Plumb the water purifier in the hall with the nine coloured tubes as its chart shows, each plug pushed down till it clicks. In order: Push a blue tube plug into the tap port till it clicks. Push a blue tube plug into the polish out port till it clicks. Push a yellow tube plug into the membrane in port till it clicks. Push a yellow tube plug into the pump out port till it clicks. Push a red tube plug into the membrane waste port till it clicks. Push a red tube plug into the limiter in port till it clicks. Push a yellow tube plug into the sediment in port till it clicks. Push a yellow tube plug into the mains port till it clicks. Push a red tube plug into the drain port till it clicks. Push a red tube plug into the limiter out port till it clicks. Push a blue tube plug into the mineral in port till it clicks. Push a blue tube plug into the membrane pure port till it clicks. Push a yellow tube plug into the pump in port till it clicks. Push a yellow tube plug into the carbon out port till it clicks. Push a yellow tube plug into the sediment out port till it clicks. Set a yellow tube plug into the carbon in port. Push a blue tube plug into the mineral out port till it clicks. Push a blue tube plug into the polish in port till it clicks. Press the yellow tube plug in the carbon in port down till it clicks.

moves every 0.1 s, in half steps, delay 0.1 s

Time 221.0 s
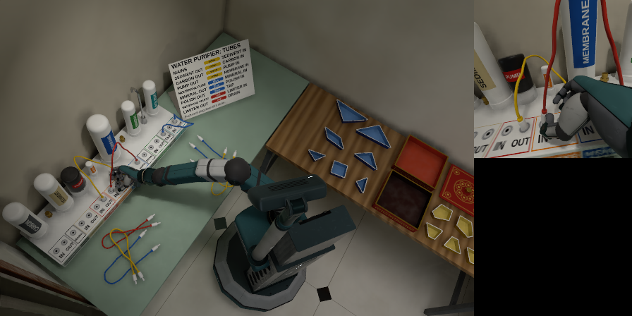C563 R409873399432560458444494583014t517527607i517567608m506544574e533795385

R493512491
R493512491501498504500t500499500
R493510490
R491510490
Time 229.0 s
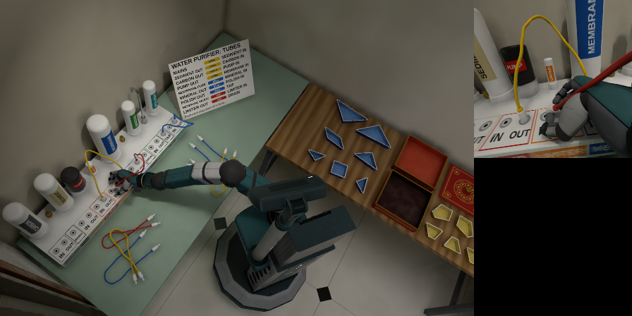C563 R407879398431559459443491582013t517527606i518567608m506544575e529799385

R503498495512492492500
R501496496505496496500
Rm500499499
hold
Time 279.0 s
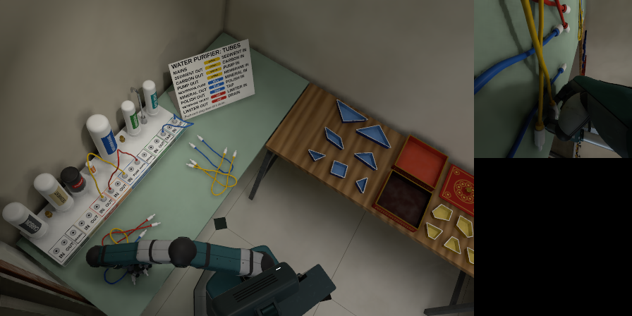C563 R451894313540575448576504565002t518535605i519559607m506544565e489811316

hold
Rm499498505
Rm499499506
Rm499499506
Rm500498505
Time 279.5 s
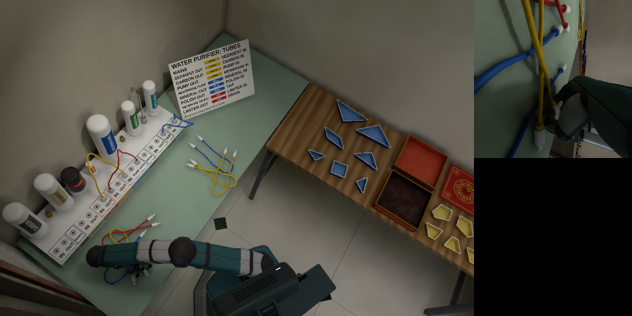C563 R451894313540575448576504565001t518535605i519559607m506542568e489811316

hold
Rm500498504
Rm500498504
hold
hold
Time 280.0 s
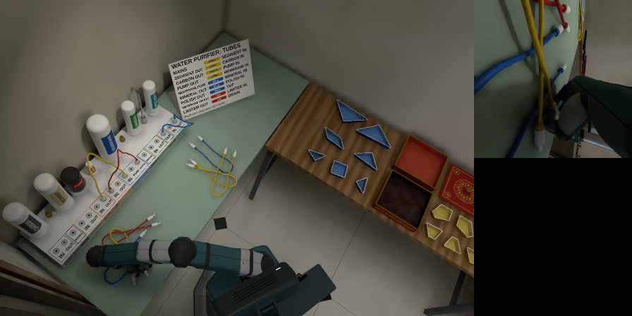C563 R451894313540575448576504565000t518535605i519559607m506538575e489811316

Rm500498504
Rm500498504
Rm500498504
Rm500498504
Rm500499504
Rm500499505
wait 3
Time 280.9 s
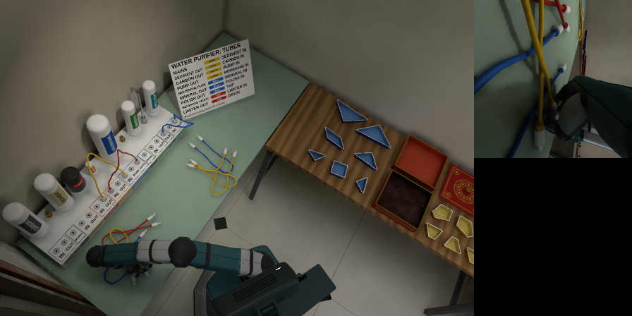C563 R451894313540575448576504565000t518535605i519559607m506534584e489811316

R502496501m500499505
R502486501
R501460502m500500506
R501436502497498505500m500502507
R502424501494494516500m500503508
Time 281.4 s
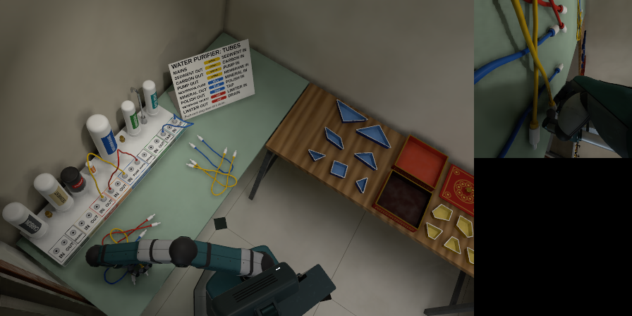C563 R451891313541575447576504565000t519534606i519559608m506532587e490809316

R504426501490490530500m500504508
R504432501487486543500
R504438501486482552500
R506440500487478556500
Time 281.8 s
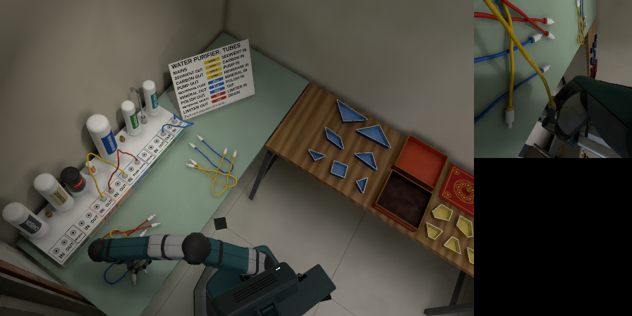C563 R451876313528578445569524569000t519535606i519559608m506532590e502794316

R506440500491478555500
R502438501494478552500
R501434502496478551500
R497436503498478551500
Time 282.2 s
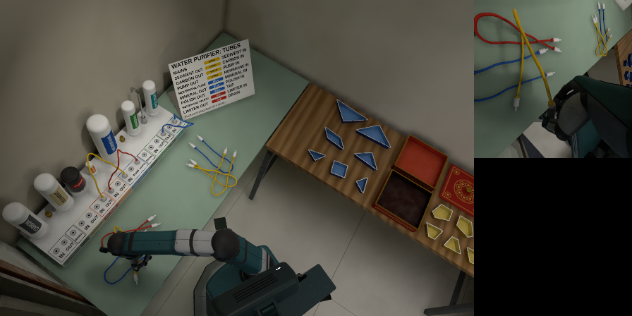C563 R451861313503581441537554576000t520535606i519559608m506533591e530775316

R493438506500478552500
R488438510504478551500
R485438513506480550500
R484438515508480550500
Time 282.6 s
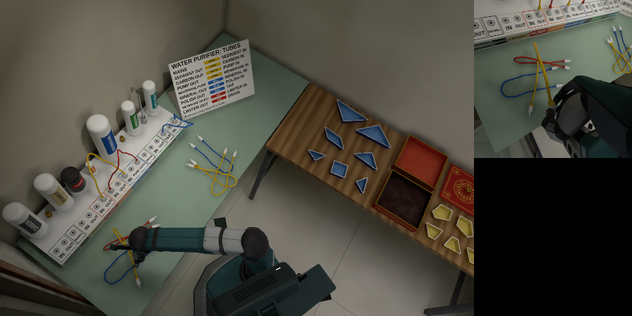C563 R448849314485579441507560579000t520535606i519559608m506533591e545771315

R484438515512480549500
R482438516514480550500
R480436516517482551500
R480438518519482551500
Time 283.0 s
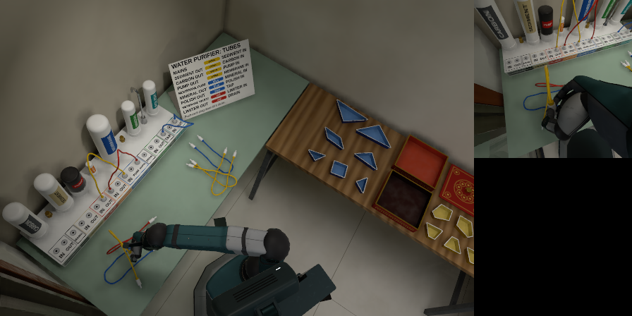C563 R443834318463574444470547583000t520535606i518559608m506534592e563769313

R480440518523484552500
R478442519526484553500
R476444519528486552500
R473442520529488552500
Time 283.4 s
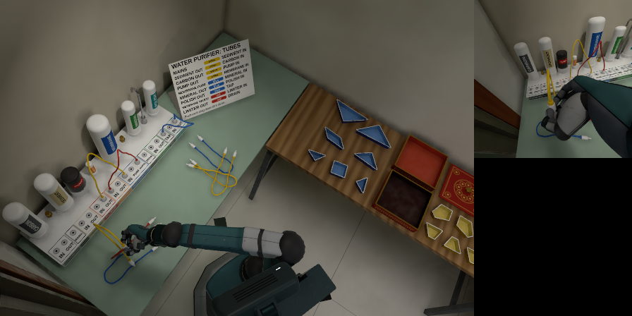C563 R438823321445567450449521583000t521535606i519558608m506534593e571769312

R471438521529492552500
R465430524528496546500
R458418527523498537500
R450404529515502523500
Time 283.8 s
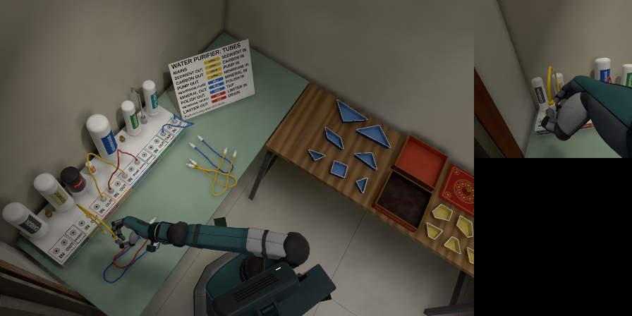C563 R431809326427554459443483580000t521535606i519558608m506535594e573769312

R450398529507504510500
R468432520
R488476508
hold
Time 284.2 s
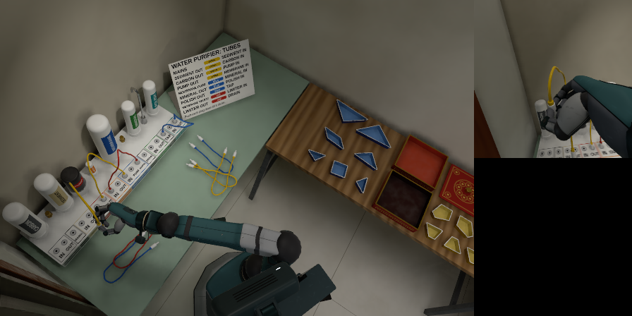C563 R422790331421550463445471579000t521534606i519558608m506535594e566769313

hold
R501500502
hold
hold
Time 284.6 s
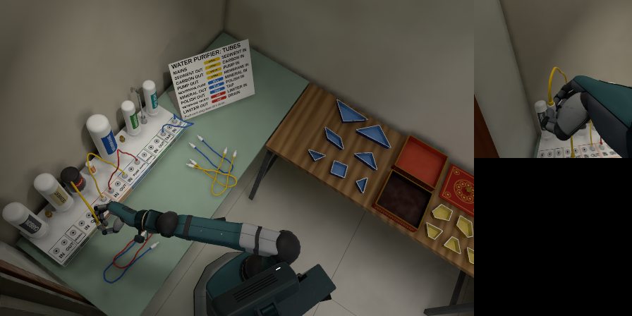C563 R421790331421549464446471579000t521534606i519558608m506535594e566769313

hold
hold
hold
hold
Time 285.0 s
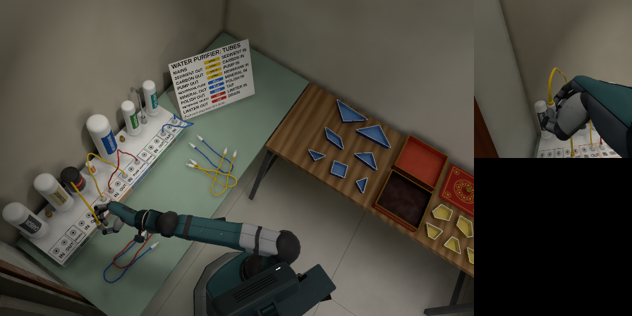C563 R421790331421549464446471579000t521534607i519558608m506535594e566769313

hold
hold
hold
hold
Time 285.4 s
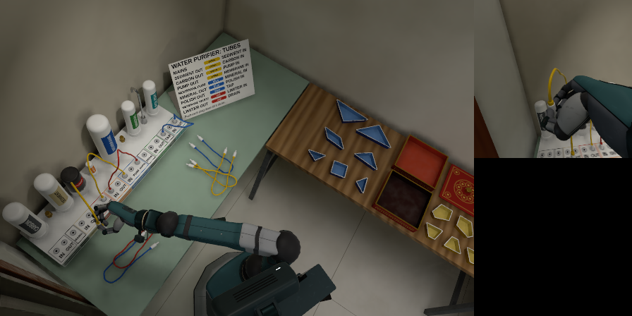C563 R421790331421549464446471579000t521534607i519558608m506535594e566769313

hold
hold
hold
hold
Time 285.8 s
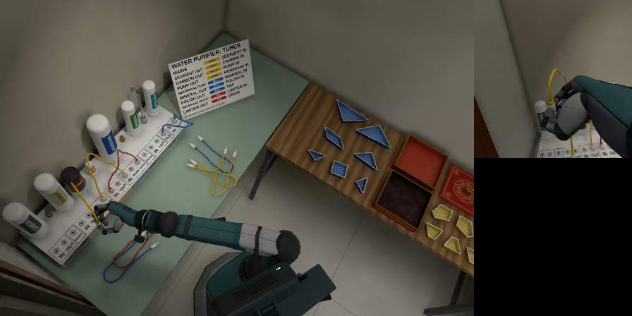C563 R421790331421549464446471579000t521534607i519558608m506535594e566769313

hold
hold
hold
hold
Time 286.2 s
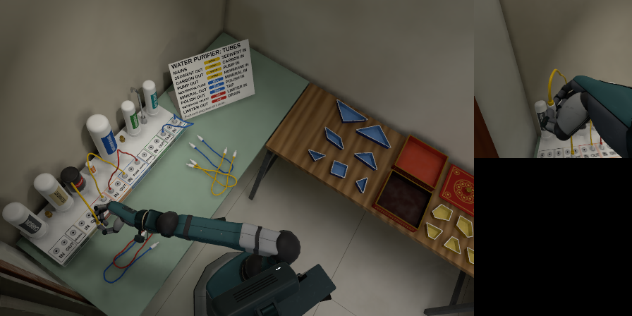C563 R421790331421549464446471579000t521534607i519558608m506535594e566769313

hold
hold
hold
hold
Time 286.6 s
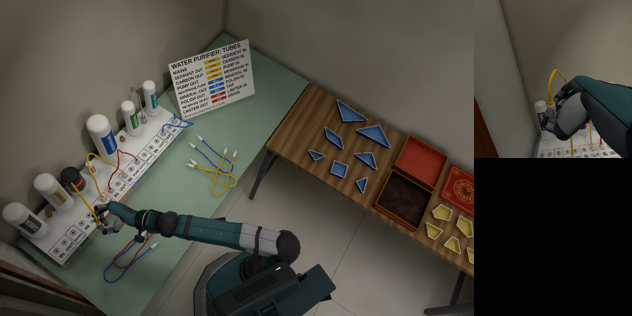C563 R421790331421549464446471579000t521534607i519558608m506535594e566769313

hold
hold
hold
hold
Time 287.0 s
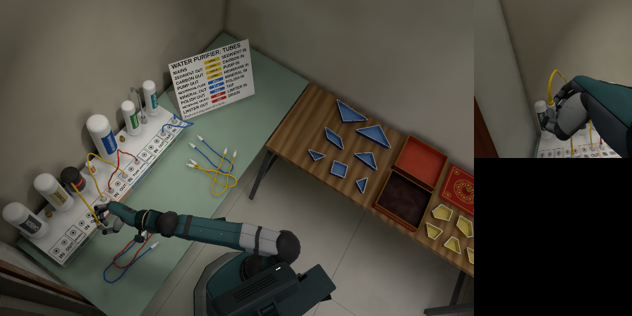C563 R421790331421549464446471579000t521534607i519558608m506535594e566769313

hold
hold
hold
hold
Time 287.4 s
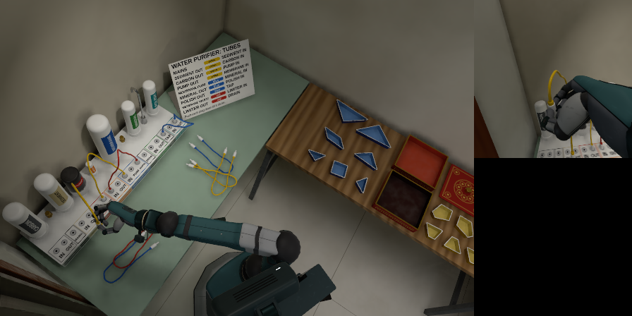C563 R421790331421549464446471579000t521534607i519558608m506535594e566769313

hold
hold
hold
hold
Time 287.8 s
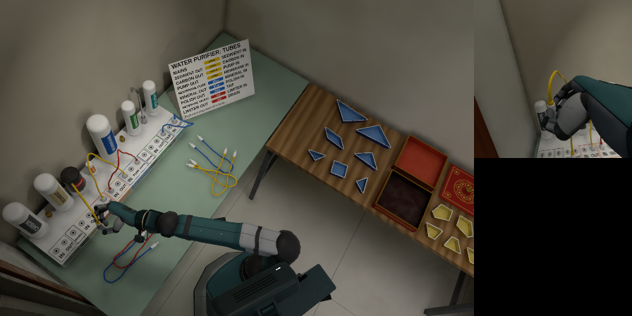C563 R421790331421549464446471579000t521534607i519558608m506535594e566769313

hold
hold
hold
hold
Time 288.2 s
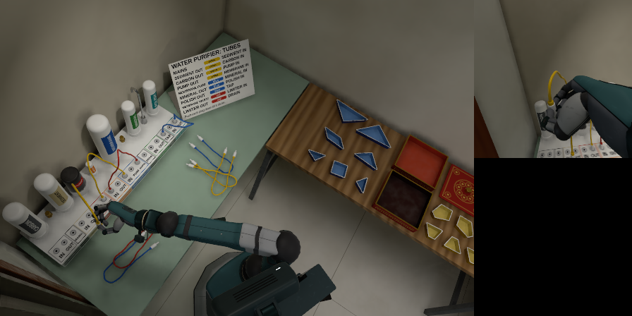C563 R421790331421549464446471579000t521534607i519558608m506535594e566769313

R486526487500498500500
R471554477500494500500
R461570474500494500500
R464568475501494502500
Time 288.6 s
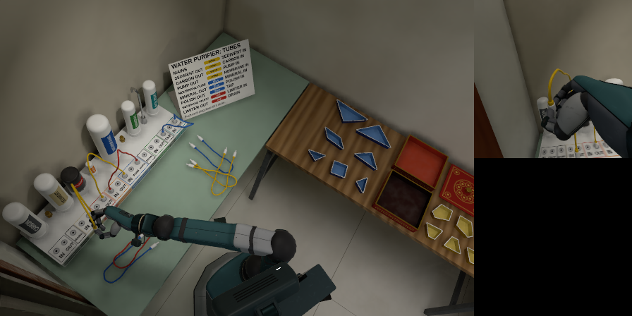C563 R417797328422549462444471578000t521534607i519558608m506535594e563769313

R466566476501494502500
R467568478500496500500
R465570479500496500500
R463568479500496500500
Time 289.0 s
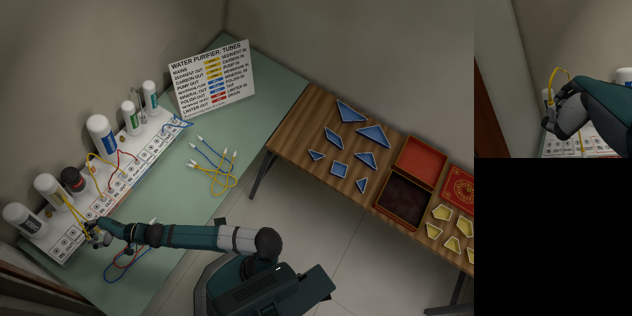C563 R410812323423549459441471575000t521534607i519558608m506535594e553769315

R461570480500496500500
R462570484500496500500
R468572488
R473572493
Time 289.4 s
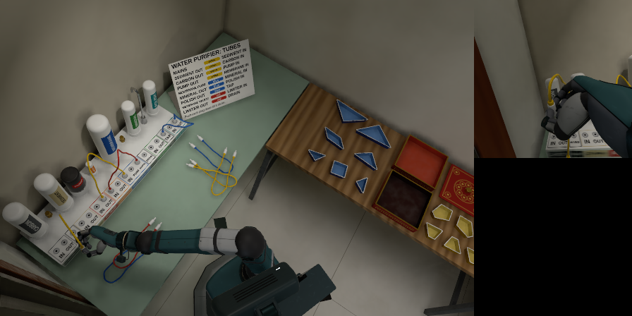C563 R402827320425549456439471573000t521534607i519558608m506535594e540772316

R482574503498500499500
R489574512495504495500
R498568523493506491500
R503560532493508490500
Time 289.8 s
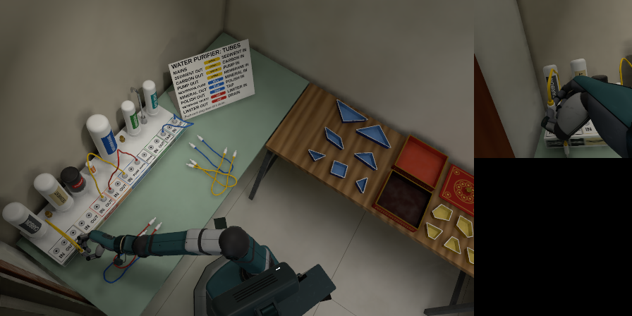C563 R398843321425550456439474575000t521534607i519558608m506535594e529776317

R512548549493510490500
R518538563493514491500
R519532567491514492500
R512534565491514490500
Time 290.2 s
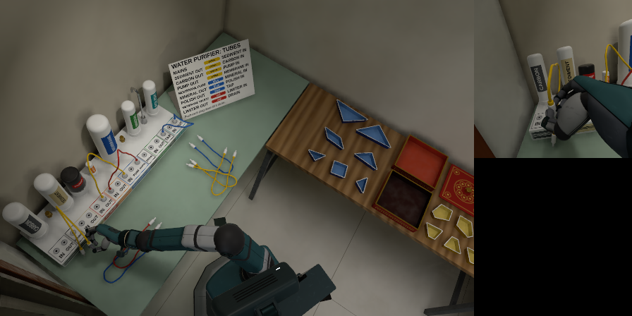C563 R401853331425552459444483581000t521534607i519558608m506535594e525777319

R492536560491512490500
R472538556491512490500
R455540554491510490500
R448538550494508493500
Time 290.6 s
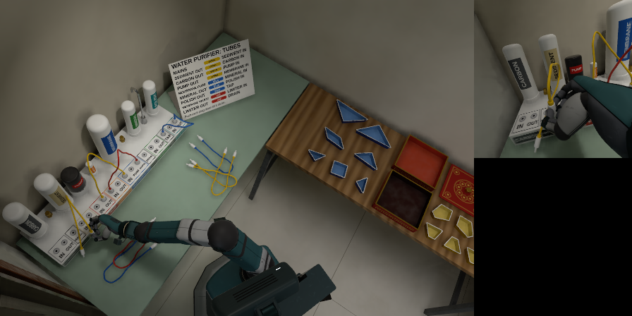C563 R396862344426555462451494587000t521534607i519558608m506535594e518782324

R449536546497506497500
R451534541499504498500
R454530534500504500500
R457528531
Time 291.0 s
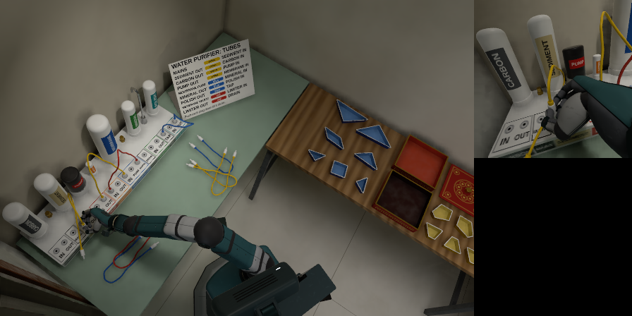C563 R385869353426556463454496588000t521534607i519558608m506535594e507791329

R466528526
R475526522501502502500
R487516512
R497506505
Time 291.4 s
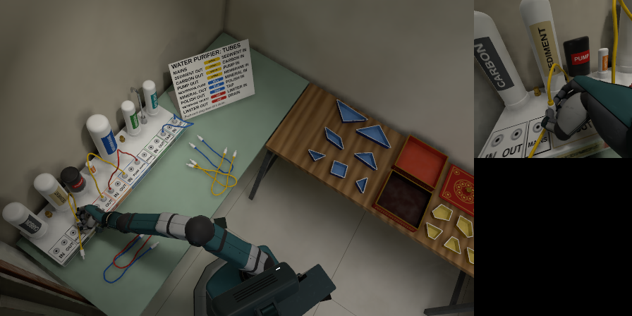C563 R379875357425556464455496589000t521534607i519558608m506535594e502797331

hold
hold
hold
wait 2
R513472494504498501500
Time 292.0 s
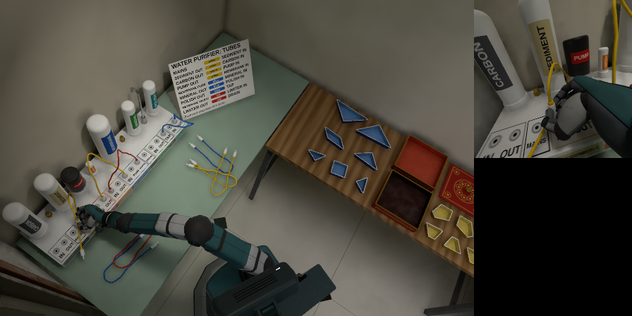C563 R380875357425556465455496589000t521534607i519558608m506535594e502797331

R527440486509496502500
R540412478517492501500
R541402476524490504500
R538400474531486506500
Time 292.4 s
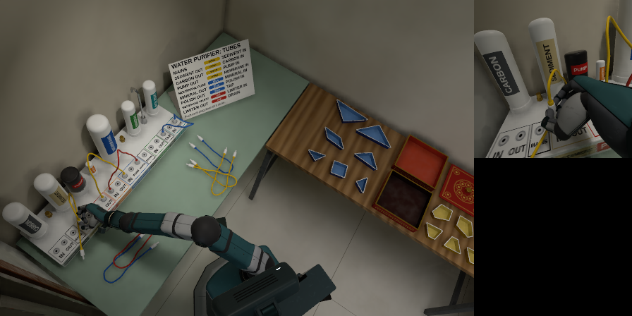C563 R385864355425557466452490587000t521534607i519558608m506535594e509789329

R536404473536486508500
R530408475540486509500
R526412476542486509500
R521414479544488508500
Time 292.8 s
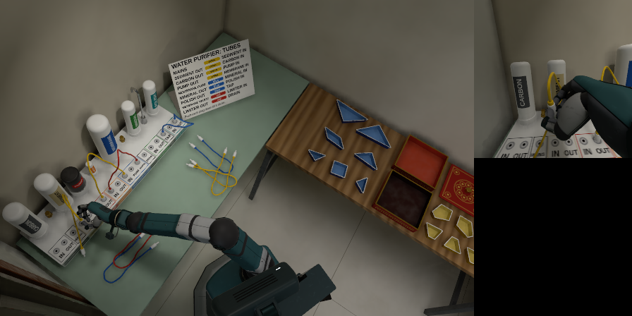C563 R392843350425561474445465576000t521534607i519558608m506535594e523779324

R518414482544490508500
R515416485542490509500
R513418488542492509500
R512420490542494509500
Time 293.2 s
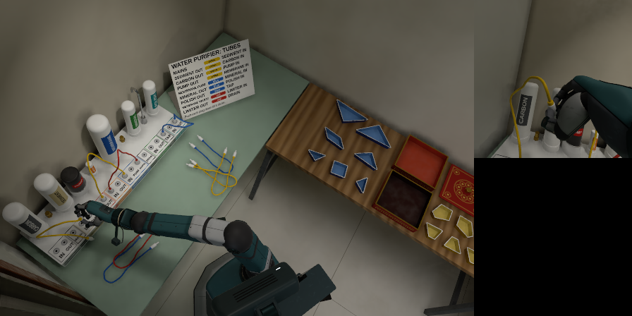C563 R396825347423563488442441556000t521534607i519558608m506535594e532775321

R510420493544496508500
R510422493544496508500
R509426493544498508500
R505426495544498508500
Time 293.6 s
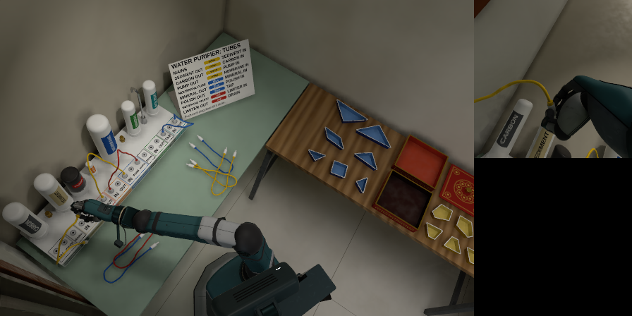C563 R399808346420560505444423531000t520534607i519558608m506535594e539772319

R503432495542500509500
R503460497525500507500
R502486499m499496491
R500498500500500500500m499495489
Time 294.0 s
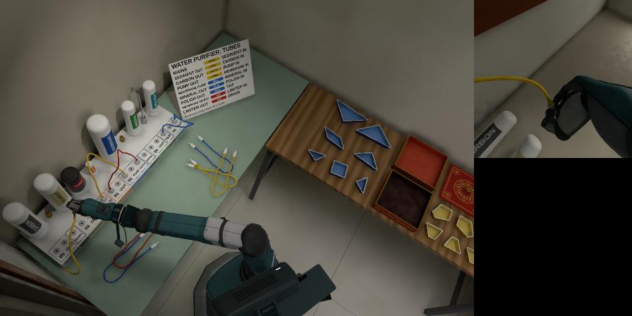C563 R400795346417552520449414509000t520534607i519558608m506535594e542771318

Rm499495489
R500500500m499498493
Rm500501502
Rm501503506
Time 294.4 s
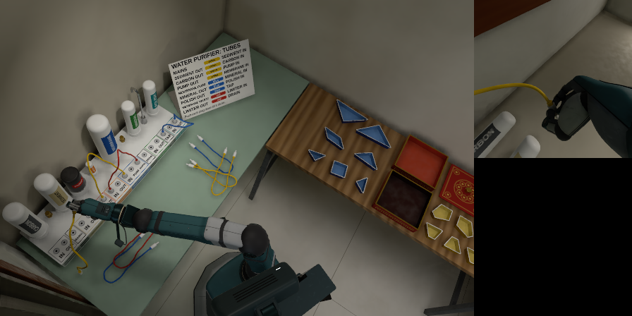C563 R399794346417552521449414508000t519535606i519558608m505530582e543771318

hold
hold
Rm500503506
Rm500505509
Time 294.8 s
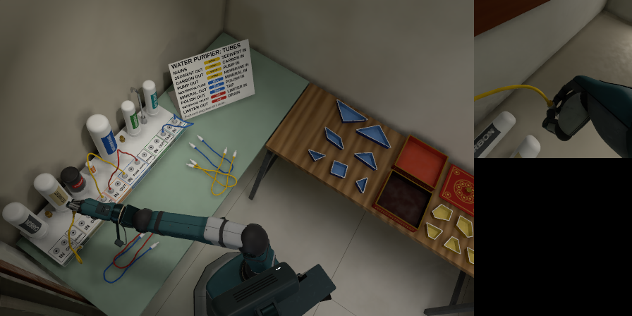C563 R399795346417552520449414508000t519535606i519558608m506532586e542771318

Rm500506511
Rm500507511
Rm499507510
Rm499506507
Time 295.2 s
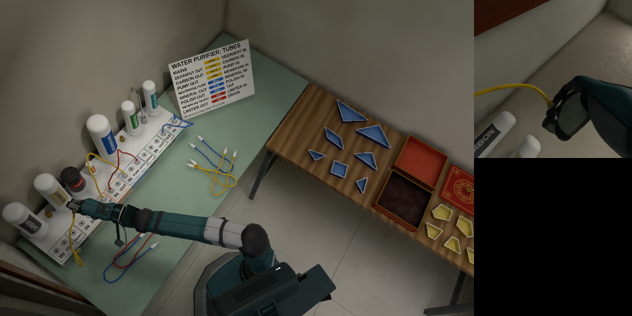C563 R399795346417552520449414508000t519535606i519559609m506534591e542771318

hold
hold
Rm501494491
Rm501494490
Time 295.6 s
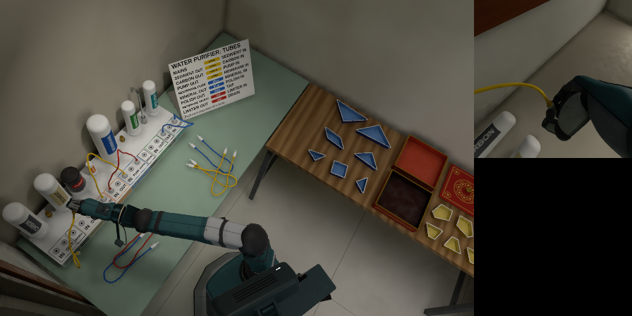C563 R399795346417552520449414508000t519534607i519558608m505539596e542771318

hold
Rm500499498
Rm500499498
hold
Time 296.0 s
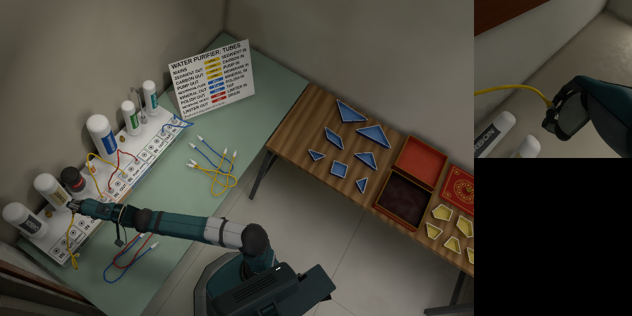C563 R399795346417552520449414508000t519534606i519558608m506533587e542771318

hold
hold
hold
hold
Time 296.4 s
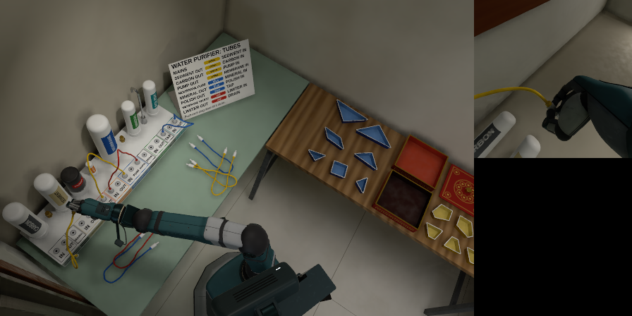C563 R399795346417552520449414508000t519535606i519558608m506532585e542771318

hold
hold
hold
hold
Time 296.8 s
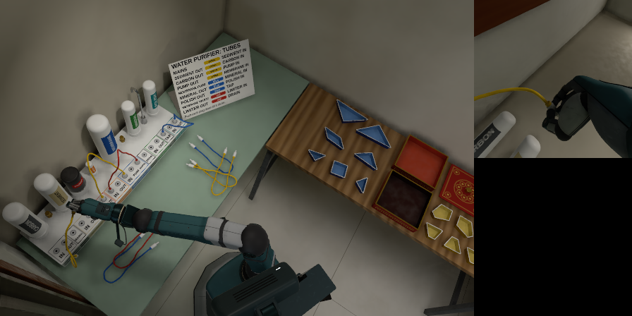C563 R399795346417552520449414508000t519535606i519558608m506532585e542771318

hold
hold
hold
hold
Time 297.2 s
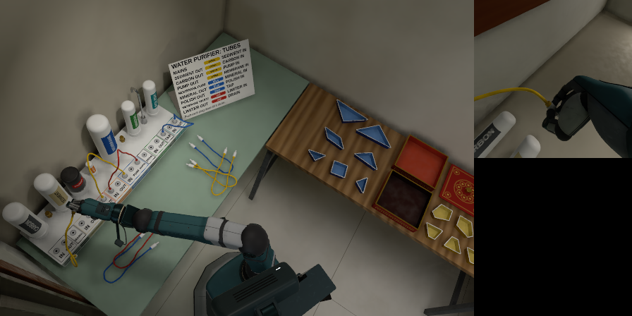C563 R399795346417552520449414508000t519535606i519558608m506532584e542771318

hold
hold
hold
hold
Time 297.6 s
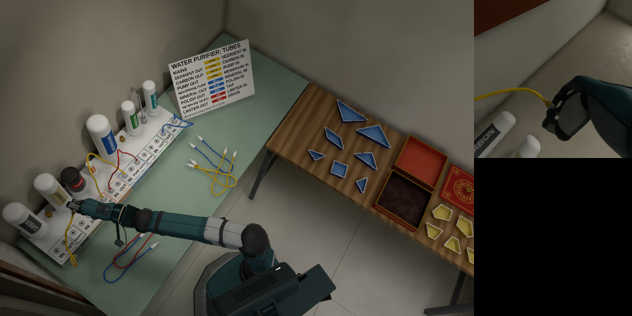C563 R399795346417552520449414508000t519535606i519558608m506532584e542771318

hold
hold
hold
hold
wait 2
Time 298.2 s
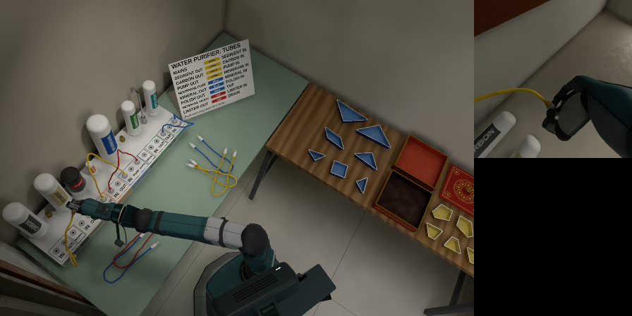C563 R399795346417552520449414508000t519535606i519558608m506532584e542771318

hold
hold
hold
hold
hold
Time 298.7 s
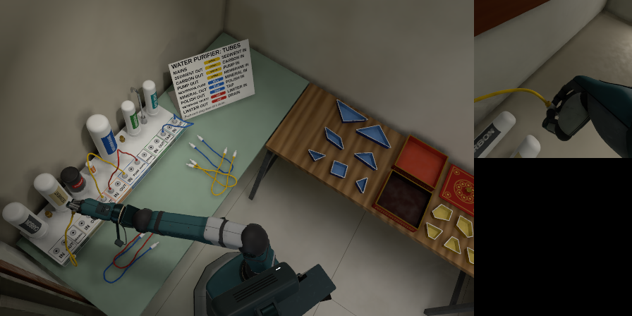C563 R399795346417552520449414508000t519535606i519558608m506532584e542771318

hold
hold
hold
hold
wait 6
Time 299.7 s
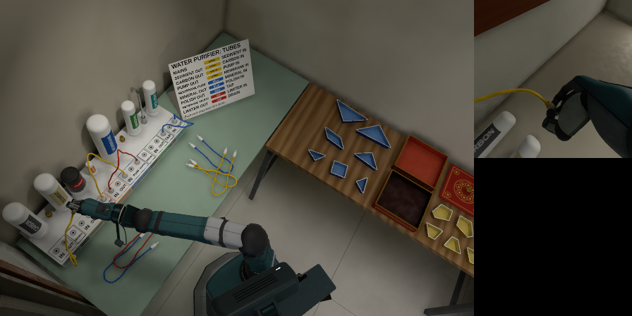C563 R399795346417552520449414508000t519535606i519558608m506532584e542771318

hold
hold
hold
hold
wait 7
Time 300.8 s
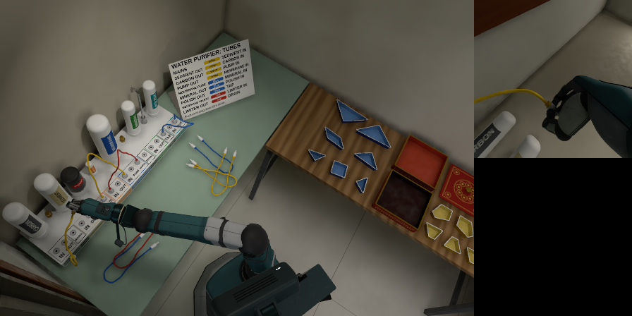C563 R399795346417552520449414508000t519535606i519558608m506532584e542771318

hold
hold
hold
hold
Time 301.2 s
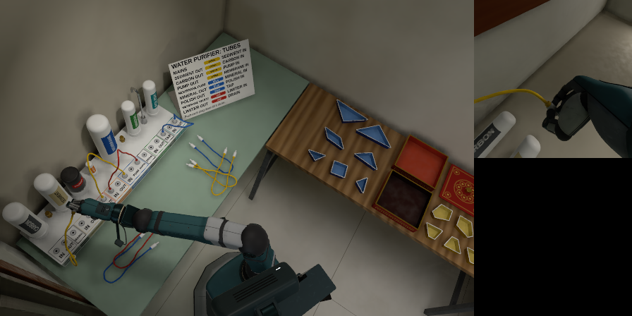C563 R399795346417552520449414508000t519535606i519558608m506532584e542771318

hold
hold
hold
hold
